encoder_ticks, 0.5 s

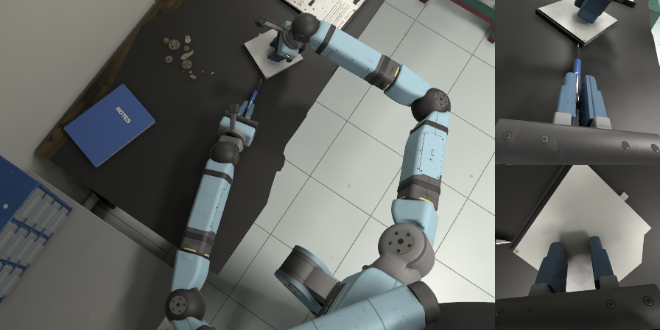R joints 55 72 -45 85 85 -80 -16, 625 -622 778, 34 15 -93, 41 -91 0, 30. L joints 76 -21 -83 52 89 -21 163, 593 -422 787, 19 -93 -32, -98 -20 1, 9. Torso joints 17. Camera 313 103 2326, 12 -24 -96, -83 -55 4
2679,2872,1540,3015,3016,1138,1860,30,2909,1805,1101,2642,3058,1811,3900,9,17

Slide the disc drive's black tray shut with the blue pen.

2676,2871,1538,3014,3017,1141,1859,30,2909,1791,1100,2629,3054,1812,3903,0,17
